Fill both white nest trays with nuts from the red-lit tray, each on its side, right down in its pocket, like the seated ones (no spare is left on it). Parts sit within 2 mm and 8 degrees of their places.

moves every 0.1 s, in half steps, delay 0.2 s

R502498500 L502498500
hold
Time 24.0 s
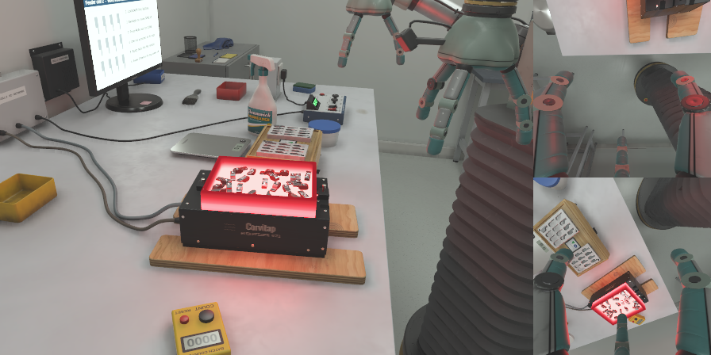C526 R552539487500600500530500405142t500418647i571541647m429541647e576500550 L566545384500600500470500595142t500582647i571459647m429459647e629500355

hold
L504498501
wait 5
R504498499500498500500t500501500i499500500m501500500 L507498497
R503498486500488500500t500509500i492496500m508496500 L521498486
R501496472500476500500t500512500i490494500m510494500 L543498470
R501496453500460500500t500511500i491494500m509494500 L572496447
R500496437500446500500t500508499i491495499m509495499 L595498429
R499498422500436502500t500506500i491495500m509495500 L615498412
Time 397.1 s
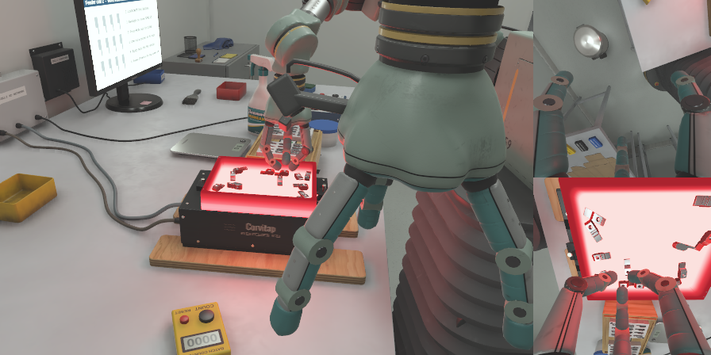C526 R509585442500600500419500559019t500483646i515509647m485509647e546502497 L521545304500600500504500600142t500582647i571459647m429459647e576507265

R464488487500584502500
R456490483500600502500
R452492483500612502500e479506463
R451494482498618500500e476508459
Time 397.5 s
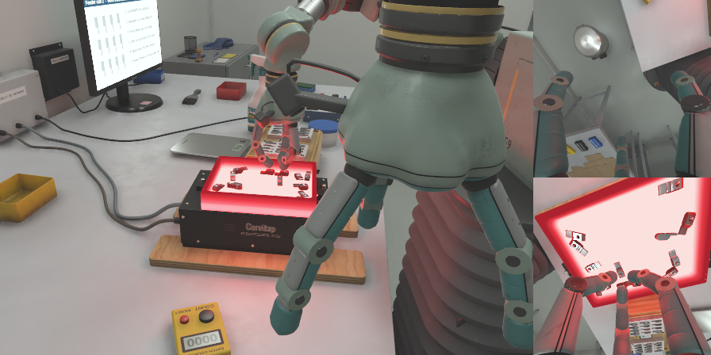C526 R505584440500600500445500583019t500483646i515509647m485509647e544502495 L521545304500600500504500600142t500582647i571459647m429459647e576507265

R449496482500622500500
R449496482500624500500
R449498482500622502500
R454502483500612502500
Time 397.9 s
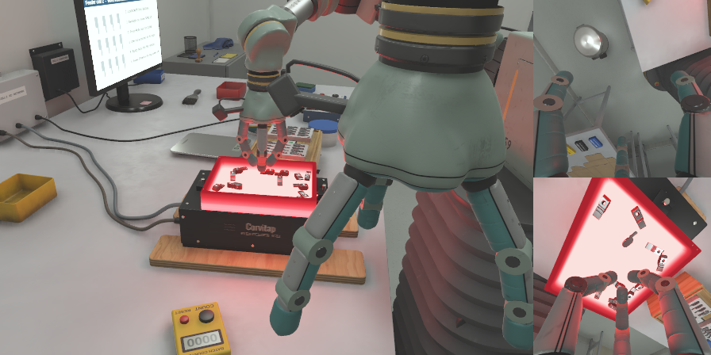C526 R496583437501600500508500600019t500483646i515509647m485509647e541503489 L521545304500600500504500600142t500582647i571459647m429459647e576507265

R460504484500598502500
R468506488500578502500
R475506491500558500500
R487506495500538500500
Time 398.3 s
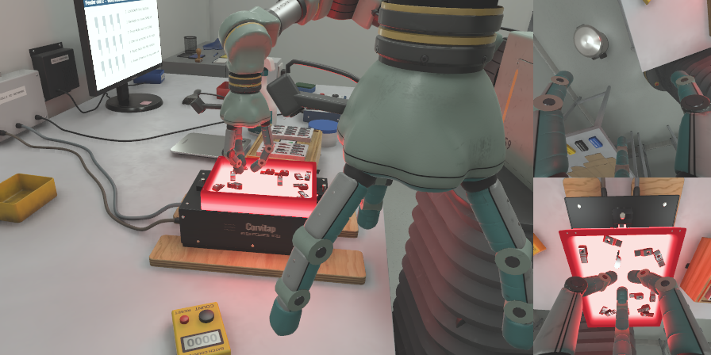C526 R488584434500600500564500577019t500483646i515509647m485509647e537505483 L521545304500600500505500600142t500582647i571459647m429459647e576507265

R494506499500522500500
R498504500500512502500
hold
hold
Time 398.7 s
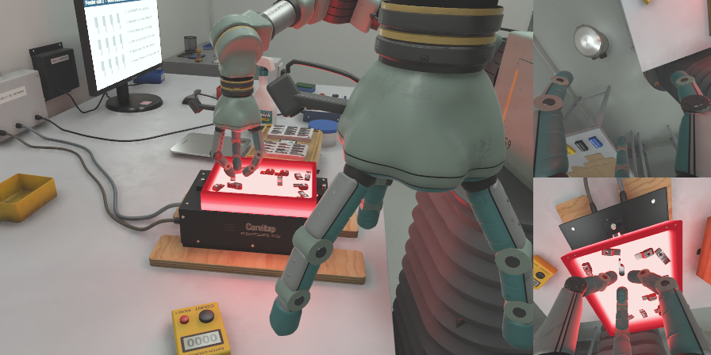C526 R486585433500600500579500561019t500483646i515509647m485509647e536507480 L521545304500600500505500600142t500582647i571459647m429459647e576507265

hold
hold
R504510503
R504522503
R504528503
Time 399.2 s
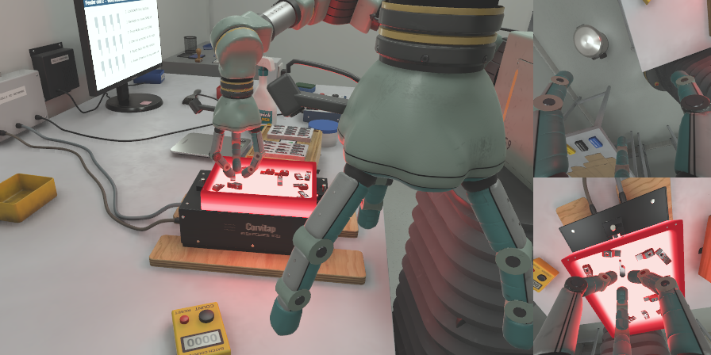C526 R485586433500600500580500560019t500483646i515509647m485509647e535508480 L521545304500600500504500600142t500582647i571459647m429459647e576507265

R504524503
R504516503
R502510502t500503501i496498500m504498500
Rt500504501i495497500m505497500
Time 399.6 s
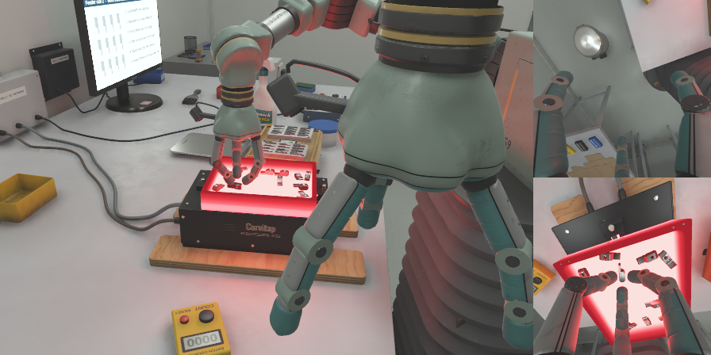C526 R485590433500600500580500560019t500483646i515509647m485509647e535510480 L521545304500600500504500600142t500582647i571459647m429459647e576507265

Rt500505500
Rt500506500i495497500m505497500
R504498501t500506500i495497500m505497500
Rt500505500i495497500m505497500
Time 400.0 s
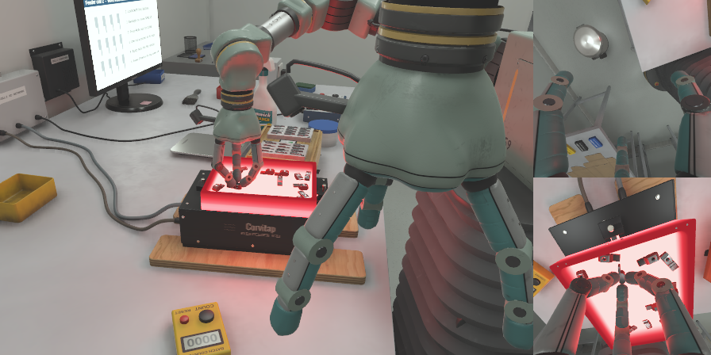C526 R485591433500600500580500560009t500488647i511506647m489507647e534511480 L521545304500600500505500600142t500582647i571459647m429459647e576507265

Rt500503499i498499499m502499499
Rt500506497i492495496m508495496
Rt500508496i489494494m510494494
R502500502t500509496i488493493m511493494
Rt500510495i487492492m511493493
Ri487491491m512493492
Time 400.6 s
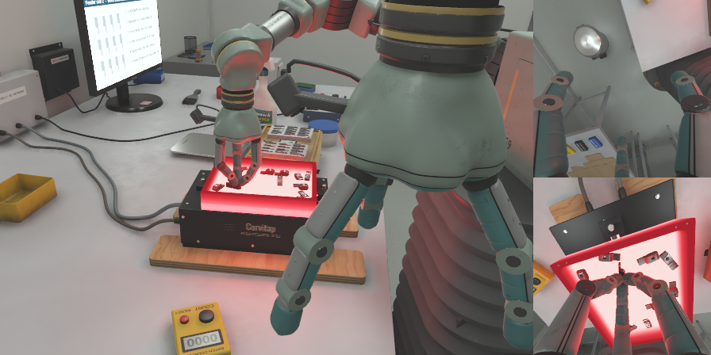C526 R486591433500600500580500560001t500492647i508505647m493504647e534511480 L521545304500600500504500600142t500582647i571459647m429459647e576507265

Rt500511494i486491491m513492492
Rt500512494i485490490m514491491
hold
R502492502
R502484502
R502470502
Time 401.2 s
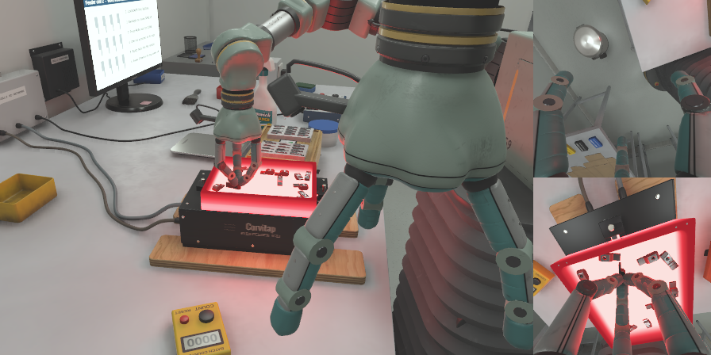C526 R486591433500600500580500560000t500493647i507505647m493504647e534511480 L521545304500600500504500600142t500582647i571459647m429459647e576507265

R504460501
R504460501
R504468501
R502478502
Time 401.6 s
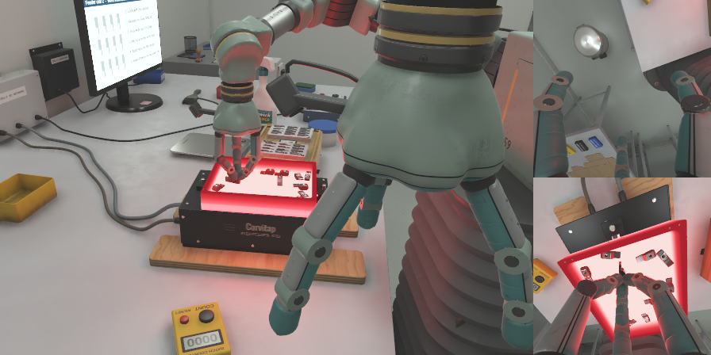C526 R485587433500600500580500560000t500493647i507506647m494504647e535509480 L521545304500600500505500600142t500582647i571459647m429459647e576507265

R502484502
hold
hold
hold
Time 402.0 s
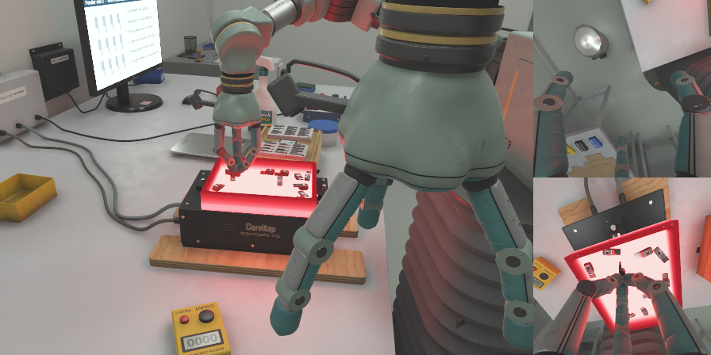C526 R485583433500600500580500560000t500493647i507506647m494504647e536506480 L521545304500600500504500600142t500582647i571459647m429459647e576507265

hold
R506480513500510500500
R508462530500522500500
R512450562500548500500
R518450593500572500500
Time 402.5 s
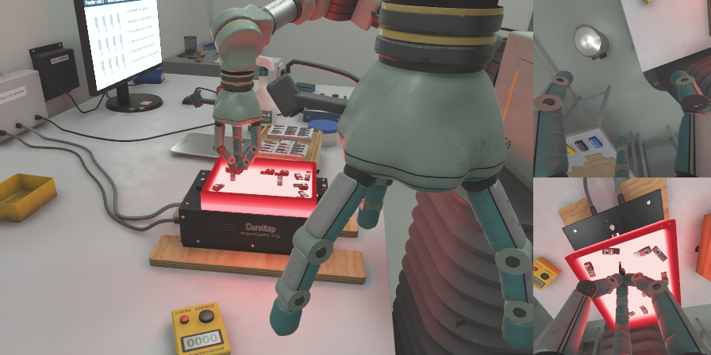C526 R486582434500600500582500558000t500493647i507506647m494504647e536506480 L521545304500600500504500600142t500582647i571459647m429459647e576507265

R523456623498594500500
R528466640498606500500
R528476646498614500500e560488589
R530484649500616498500e558500587
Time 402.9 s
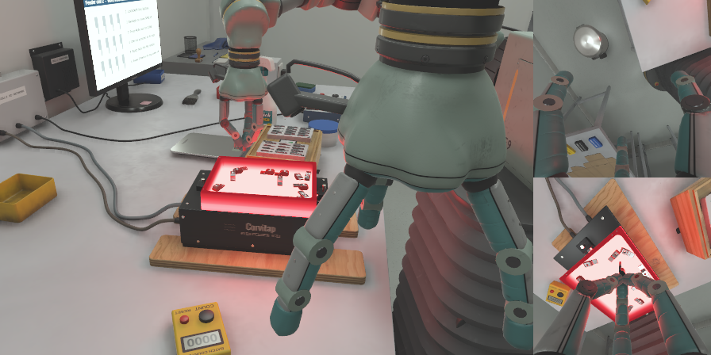C526 R488574448500600500598501521000t500493647i507506647m494504647e542501490 L521545304500600500504500600142t500582647i571459647m429459647e576507265

R528492648500616498500e558516587
R528498648500616498500e558528587
R528504648500618498500e556534580
R530508651500618498500e556540576
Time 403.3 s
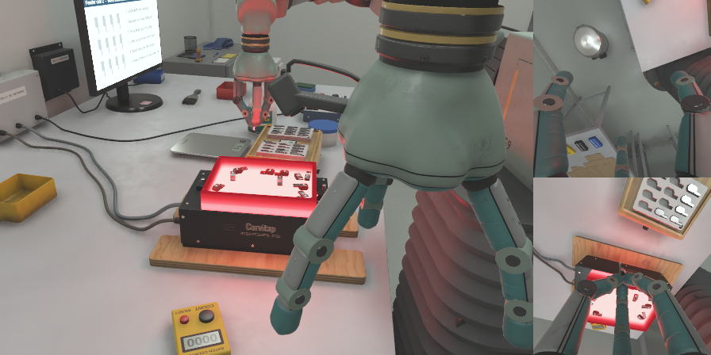C526 R493572472500600499591500458000t500493647i507506647m494504647e553501505 L521545304500600500504500600142t500582647i571459647m429459647e576507265

R530514651500618498500e554544570
R530518649500618498500e553542561
R528524648500618500500e548548556
R528532646500616500500e543552549
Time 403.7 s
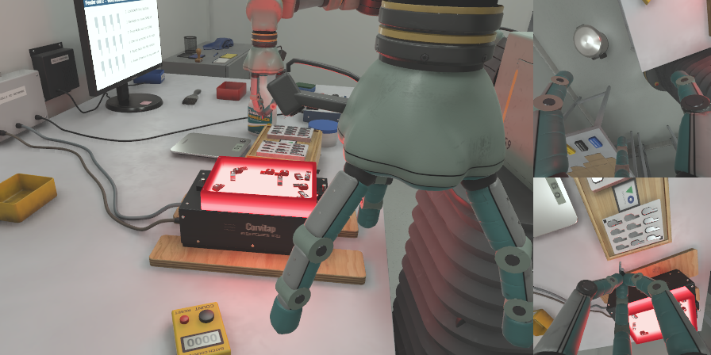C526 R497574496500600499545499411000t500493647i507506647m494504647e563507519 L521545305500600500504500600142t500582647i571459647m429459647e576507265

R528544646500616498500
R529556642500612498500
R524564625500598498500
R521568600500578500500
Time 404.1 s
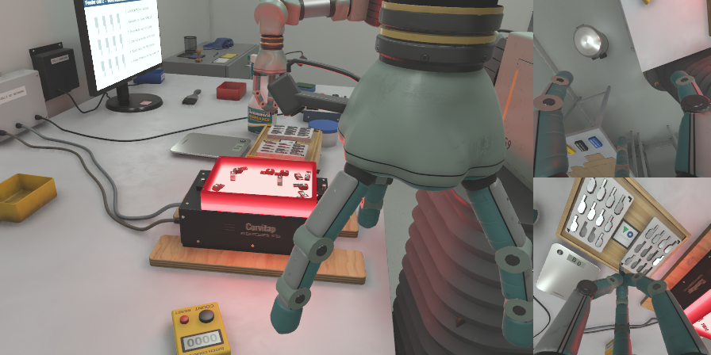C526 R502580520500600498481498402000t500493647i507506647m494504647e571515528 L521545305500600500504500600142t500582647i571459647m429459647e576507265

R515564568502554500500
R510556541502534500500
R506540520
R503526507
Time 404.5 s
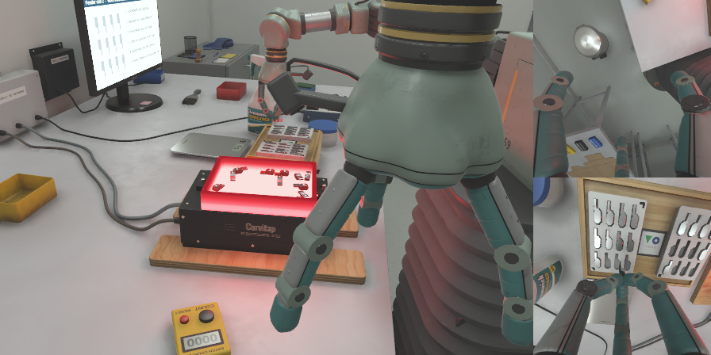C526 R505591536500600498442498419000t500493647i507506647m494504647e575522532 L521545305500600500504500600142t500582647i571459647m429459647e576507265

hold
hold
hold
hold
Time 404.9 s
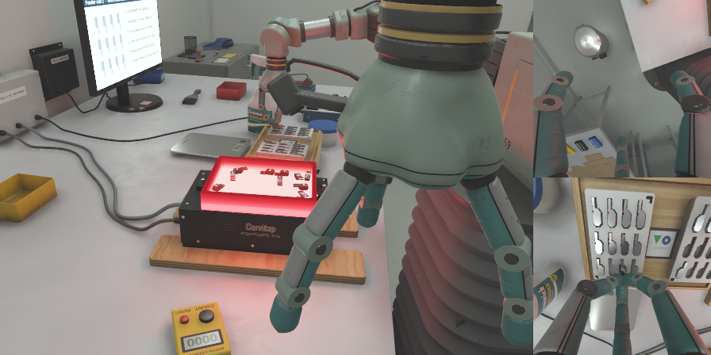C526 R505596538500600499438499422000t500493647i507506647m494504647e575525532 L521545305500600500504500600142t500582647i571459647m429459647e576507265

hold
hold
R503496496
hold
R503496496
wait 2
R502500498
R502504498500502498500
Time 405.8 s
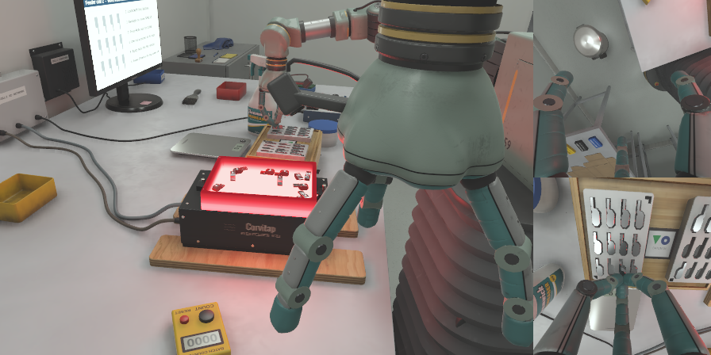C526 R505596538500600499438499422000t500493647i507506647m494504647e575525532 L521545305500600500504500600142t500582647i571459647m429459647e576507265

R502508498
R500508498
R502508498
R502508498
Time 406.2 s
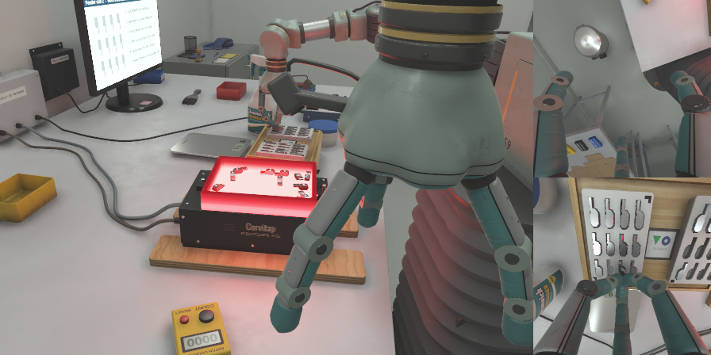C526 R505597537501600499437500422000t500493647i507506647m494504647e574526532 L521545305500600500504500600142t500582647i571459647m429459647e576507265

R502506498
hold
hold
hold
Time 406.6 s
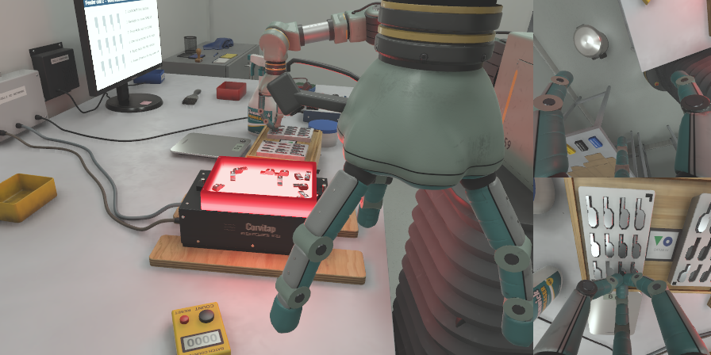C526 R505598537501600499437500422000t500493647i507506647m494504647e574526532 L521545305500600500504500600142t500582647i571459647m429459647e576507265

R502498500
Rt500507495i490493493m509495494
Rt500499498i498498497m501500498
Rt500494499i504501499m495503500
Rt500493500i506502499m494503500
Rt500495501i505502501m495503501
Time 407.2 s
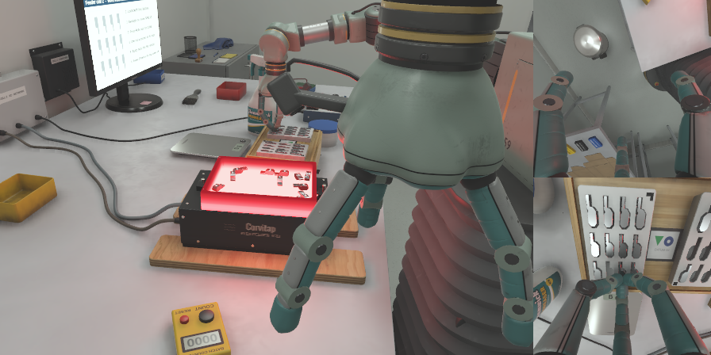C526 R505599537501600499437500422000t500492646i507505647m494504646e574527532 L521545305500600500504500600142t500582647i571459647m429459647e576507265

hold
hold
R502496498t500497500i503502500m497502500
R502494498
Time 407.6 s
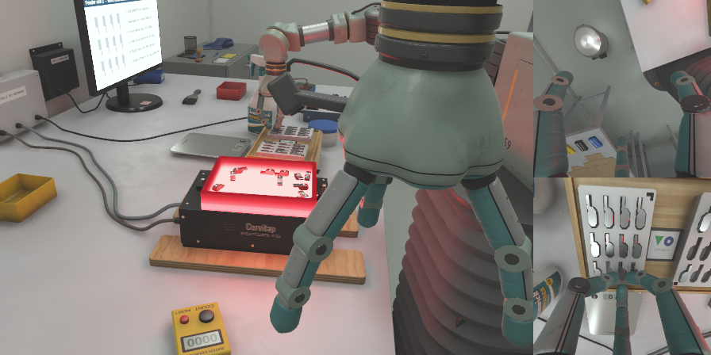C526 R505599538501600499437500422012t500486647i512507647m488507647e574527532 L521545305500600500504500600142t500582647i571459647m429459647e576507265

R502488498i502501500
R502480498
R504470493502494500500
R503456464501466504500
R503444431500434508500
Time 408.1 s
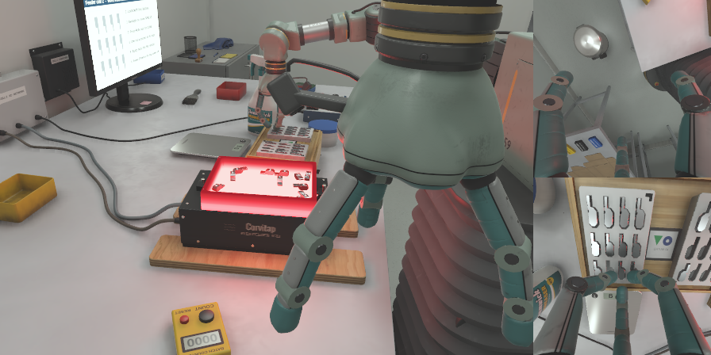C526 R505598537501600499437500422018t500483647i515508647m486508646e574526532 L521545305500600500504500600142t500582647i571459647m429459647e576507265

R505446403502406511500
R505454389504392511500
R507466383506386511500e503476496
R505474383508386512500e494472491
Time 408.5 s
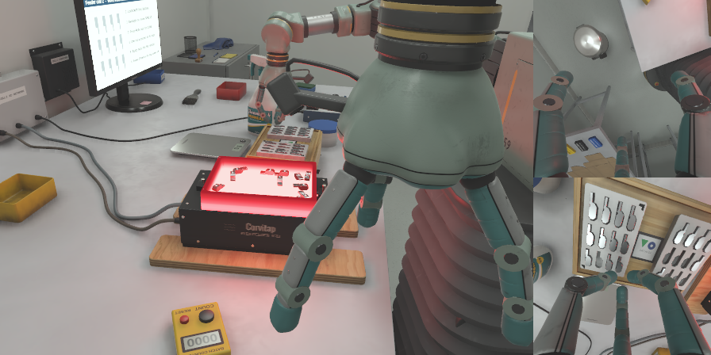C526 R505590529497600499462498408018t500483647i515508647m485508646e577523533 L521545305500600500504500600142t500582647i571459647m429459647e576507265

R505480381510386512500e486476487
R505482381510386512500e481478484
R505484381512386511500
R507486383514386511500
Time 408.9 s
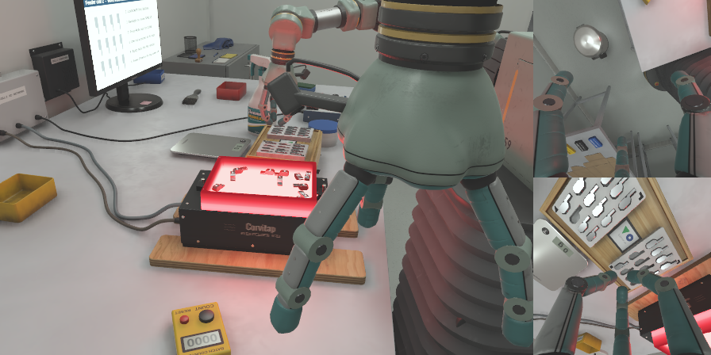C526 R505586510491600500525503403018t500483647i515508647m485508646e577518532 L521545305500600500504500600142t500582647i571459647m429459647e576507265

R507486383516386511500
R505488383518386512500
R505488383520386512500
R505492383522388512500e448468453
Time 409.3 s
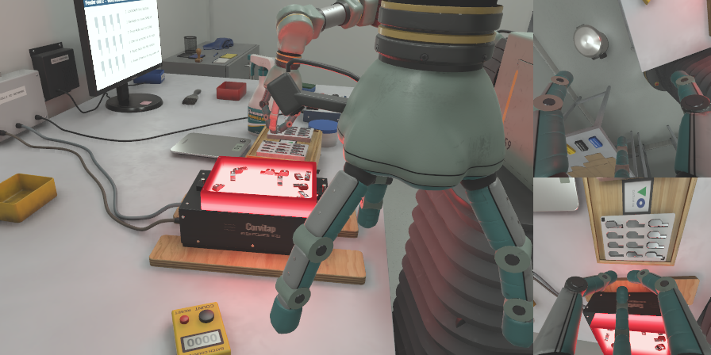C526 R505584491485599500578512438018t500483647i515508647m485508646e573515529 L521545305500600500504500600142t500582647i571459647m429459647e576507265

R507494383524388511500
R507494383526388511500
R507496383528388512500
R506496385528390512500
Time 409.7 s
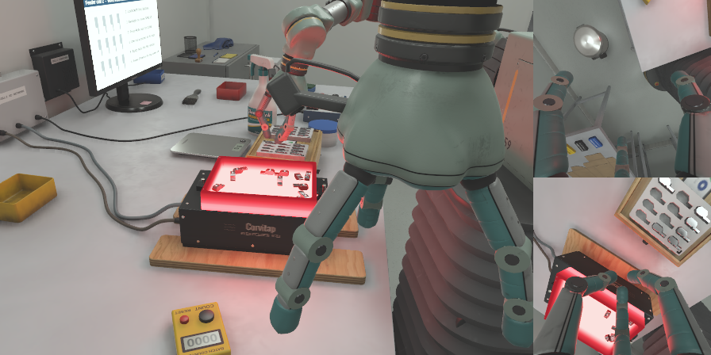C526 R505583472478597501597522499018t500483647i515508647m485508646e565510522 L521545305500600500504500600142t500582647i571459647m429459647e576507265

R504498395527400509500
R504500407525412509500e451470427
R504502427521430508500
R504504446517448507500
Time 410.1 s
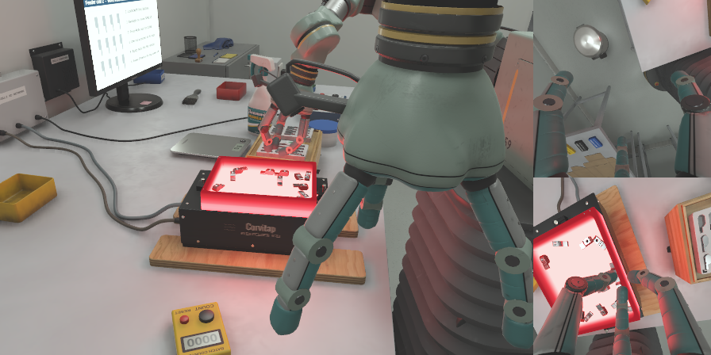C526 R505582453472596501578522559018t500483647i515508647m485508646e555505511 L521545304500600500504500600142t500582647i571459647m429459647e576507265

R505504464511466504500
R504504480506480501500
R502502492502490500500
hold
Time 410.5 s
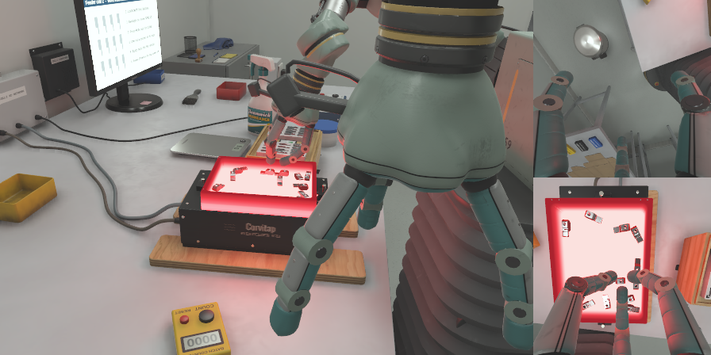C526 R505583442468595501553517583018t500483647i515508647m485508646e550501502 L521545304500600500505500600142t500582647i571459647m429459647e576507265

R502498500
hold
hold
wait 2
R501498504
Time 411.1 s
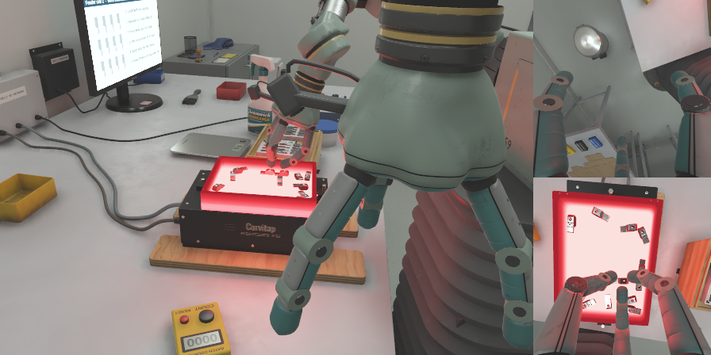C526 R505583441468595501549516586018t500483647i515508647m485508646e549501501 L521545304500600500504500600142t500582647i571459647m429459647e576507265

hold
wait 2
R502504502500492500500
R502512502500486500500
R502526502500486500500
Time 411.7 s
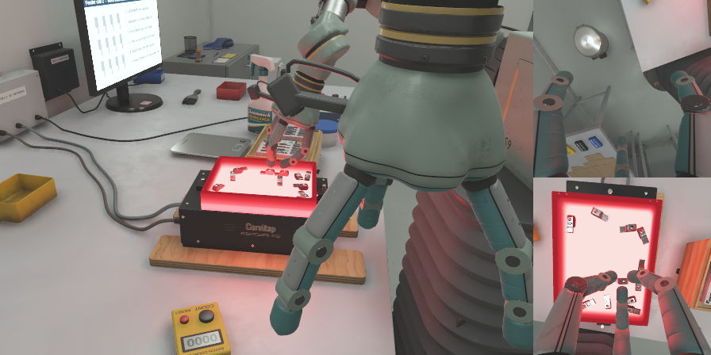C526 R505584441468595501549516586018t500483647i515508647m485508646e549501501 L521545304500600500504500600142t500582647i571459647m429459647e576507265

R502534502
R504534503
R504528503
R506518501
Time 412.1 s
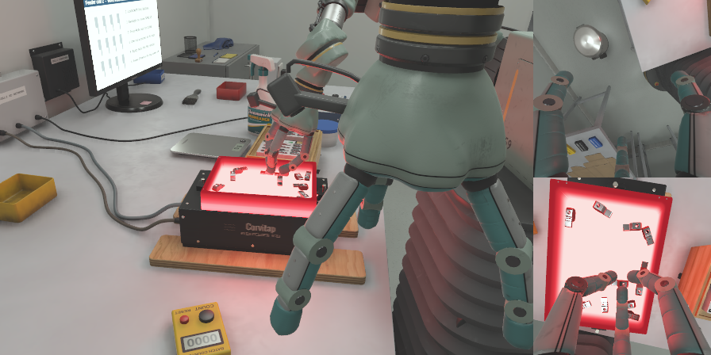C526 R505588441468595498543516589018t500483647i515508647m485508646e549503502 L521545304500600500504500600142t500582647i571459647m429459647e576507265

R510508502
R512504502m497501502
R513504505
R516502503m494503503
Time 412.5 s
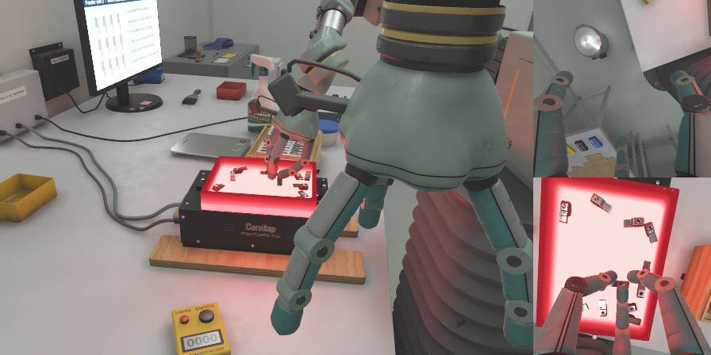C526 R505590441467595498543516589015t500483647i515508647m489507644e548506502 L521545304500600500504500600142t500582647i571459647m429459647e576507265

R518502503m492504504
R518500503
R518500503m490505505
R516498503m490506505
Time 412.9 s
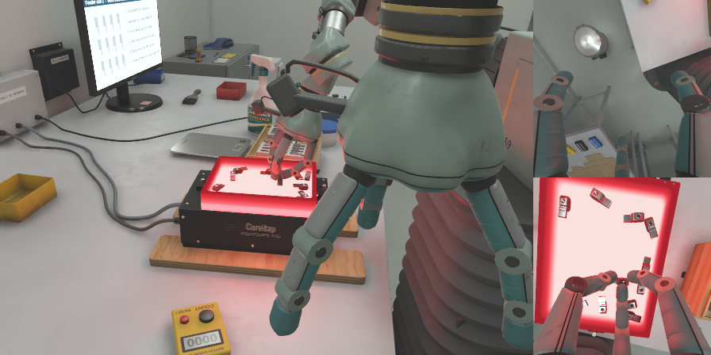C526 R507591441467595498543516589014t500483647i515508647m490506644e548506503 L521545304500600500504500600142t500582647i571459647m429459647e576507265

R514492503m496502502
R512478502m502499499
R512466502500498500500m504498498
R508456502502490498500
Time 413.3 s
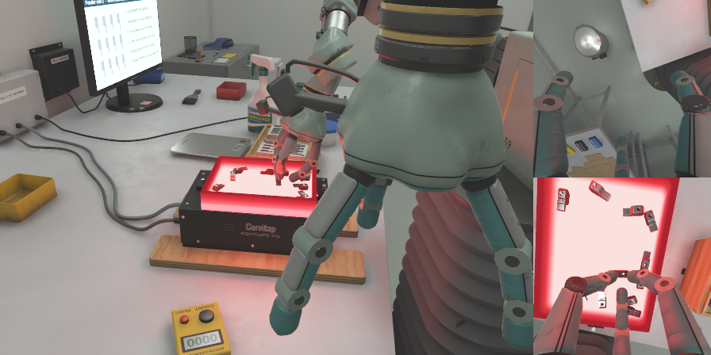C526 R509590442468595498543516589021t500483647i515508647m481511649e549505503 L521545304500600500504500600142t500582647i571459647m429459647e576507265

R506452501507478495500
R502454502514456491500
R500460502521436488500
R498470502523420484500
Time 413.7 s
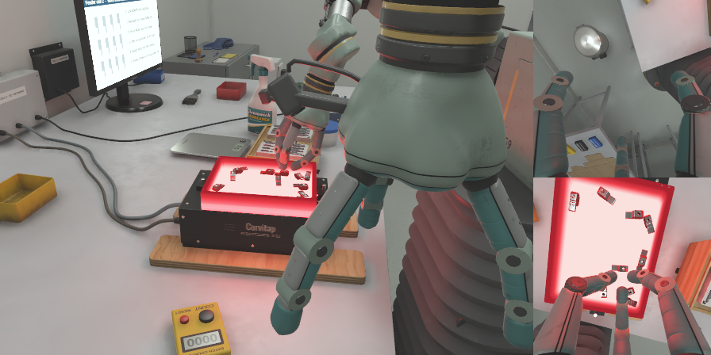C526 R510584442469595498536514592018t500483647i515508647m485509647e551502504 L521545304500600500504500600142t500582647i571459647m429459647e576507265

R498478502524408482500
R498488502522402480500
R498494502518400479500
R498502502516398479500
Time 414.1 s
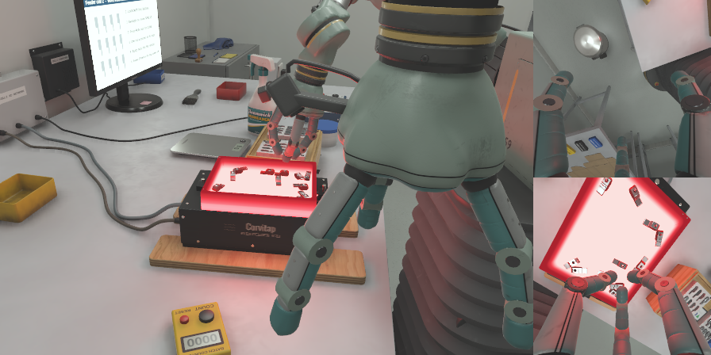C526 R510580442479598499494500600018t500483647i515508647m485509647e552497502 L521545304500600500504500600142t500582647i571459647m429459647e576507265

R498508502512400480500e483502474
R500514502510406482500
R500516502507418483500
R500520502505434487500
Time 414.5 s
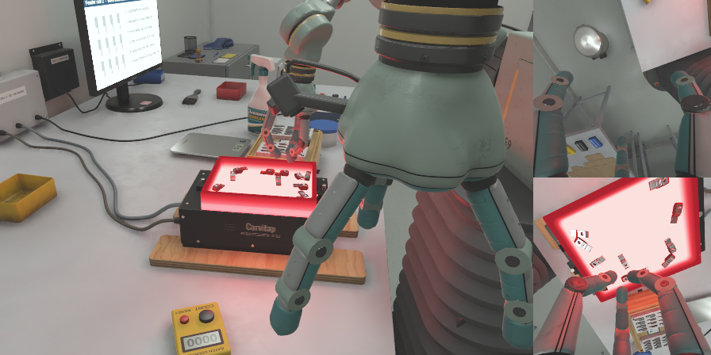C526 R510580442491600499441495581018t500483647i515508647m485509647e550496499 L521545304500600500505500600142t500582647i571459647m429459647e576507265

R500522502502450490500
R502520502501468494500
R502516502
hold
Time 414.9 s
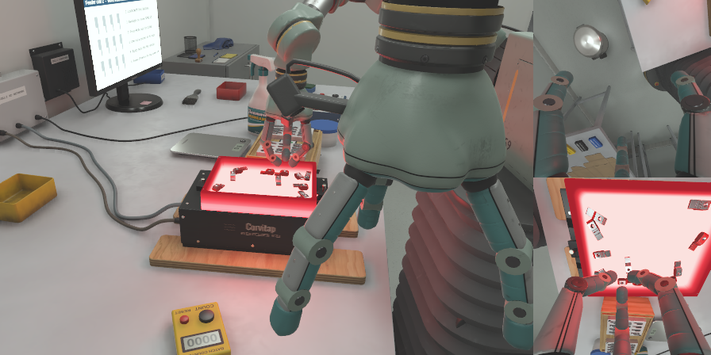C526 R509584442499600500416499554018t500483647i515508647m485509647e548498496 L521545304500600500504500600142t500582647i571459647m429459647e576507265

R502502500500498500500
hold
hold
hold
R500498502499488506500
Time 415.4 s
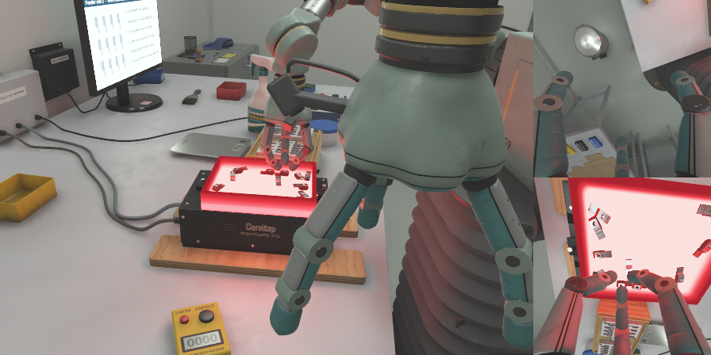C526 R509585442500600500413500550018t500483647i515508647m485509647e547499495 L521545304500600500505500600142t500582647i571459647m429459647e576507265

R496498501499474514500
R489498502503456527500
R485498501505442536500
R482498500510430543500
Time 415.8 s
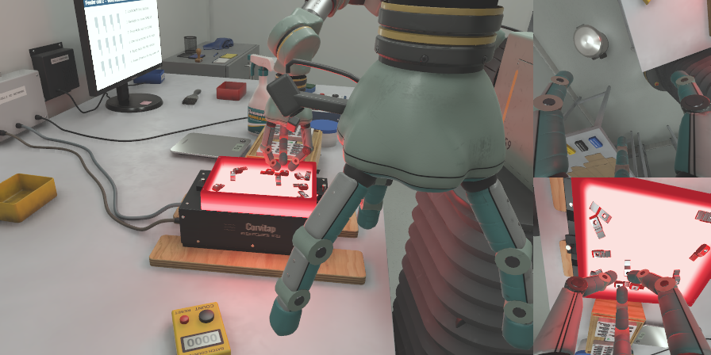C526 R509586442495600500410496543018t500483647i515508647m485509647e547499496 L521545304500600500504500600142t500582647i571459647m429459647e576507265

R482500500514428545500e509506518
R486512499512446535500e499520516
R494526501
R498530502
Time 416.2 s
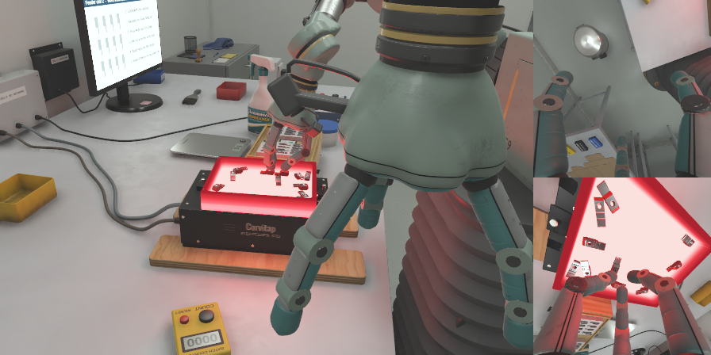C526 R505586442473596500404473507018t500483647i515508647m485509647e549497498 L521545304500600500504500600142t500582647i571459647m429459647e576507265

R502526502
R506516501
R510510502
R512508502t500496502
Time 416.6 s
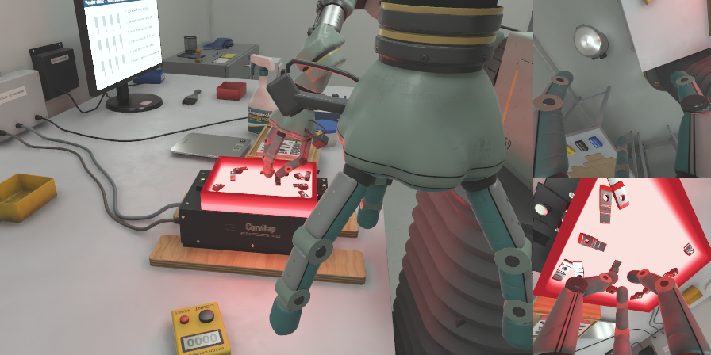C526 R504590442467594499406467498017t500486645i515508647m485509647e548501499 L521545304500600500504500600142t500582647i571459647m429459647e576507265

R514506503t500494503
R516504503t500492504
R518504503t500490505
R518504503t500489505
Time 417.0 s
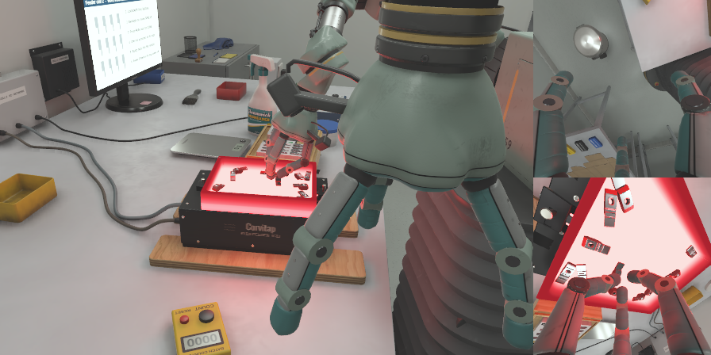C526 R505591442467594499406467498014t500489644i515508647m485509647e548502500 L521545304500600500504500600142t500582647i571459647m429459647e576507265

R518504503t500488505
R516502503t500488505
R514490503t500501500
R514478503t500502499
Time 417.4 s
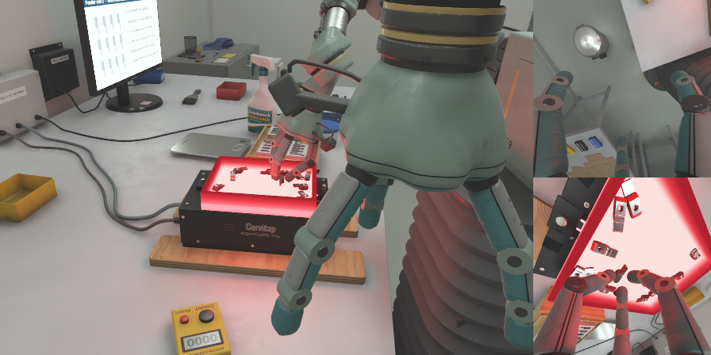C526 R507591442467594499406467498020t500480648i515508647m485509647e548502500 L521545304500600500504500600142t500582647i571459647m429459647e576507265

R512466502
R508448502498504498500t500503499
R504436501496514491500
R498434502492536478500
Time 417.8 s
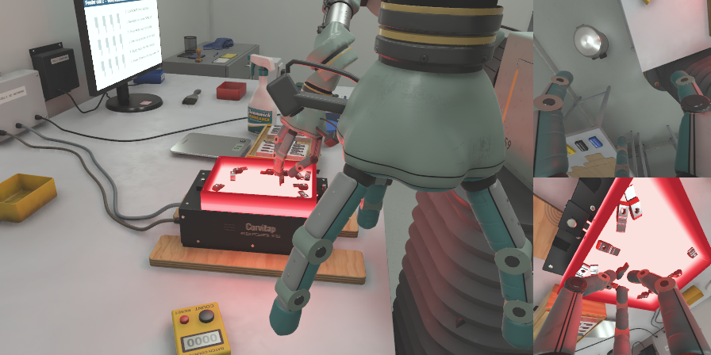C526 R509588442467595499405467498019t500482647i515508647m485509647e550500501 L521545304500600500505500600142t500582647i571459647m429459647e576507265

R495442503487558465500
R494470501486572457500
R494502501490574457500
R496530499494560466500
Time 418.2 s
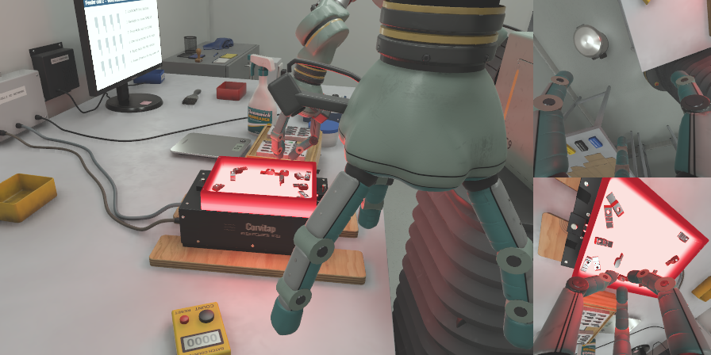C526 R509578442479598500404480520018t500483647i515508647m485509647e552495501 L521545304500600500504500600142t500582647i571459647m429459647e576507265

R498544502496542477500
R502540502498524487500
R504526503
R504512503
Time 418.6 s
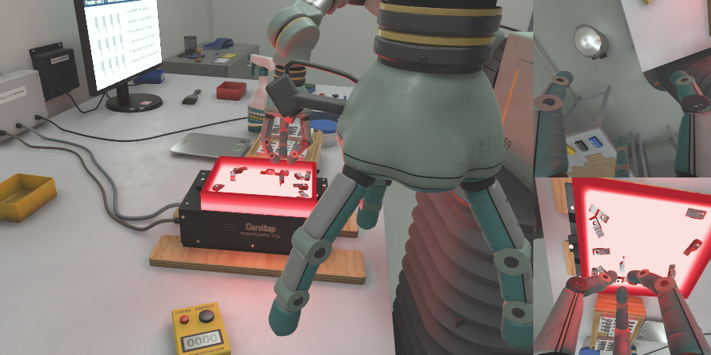C526 R508583442498600500414498550018t500483647i515508647m485509647e548499497 L521545304500600500505500600142t500582647i571459647m429459647e576507265

hold
hold
hold
hold
